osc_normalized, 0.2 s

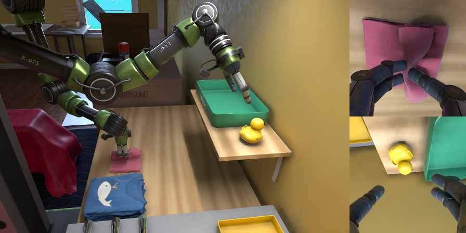R 817 -211 471, 50 0 -86, 0 100 0, 70, tips 0 -44 145, 12 43 147, -12 43 147. L 420 42 54, 5 10 -99, 4 99 10, 1, tips 0 8 142, 12 -9 144, -12 -10 144. Base. Camera 525 -840 776, 12 85 -51, 99 -13 2

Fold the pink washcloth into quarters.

[0.000, -0.002, 0.000, 0.000, 0.000, 0.000, -0.12, 0.000, 0.000, 0.000, 0.000, 0.000, 0.000, 0.000, 0.000, 0.000, -0.003, -0.022, -0.050, 0.023, 0.005, 0.002, 1.00, 0.000, 0.000, 0.000, 0.000, 0.000, 0.000, 0.000, 0.000, 0.000, 0.000, 0.000, 0.000]
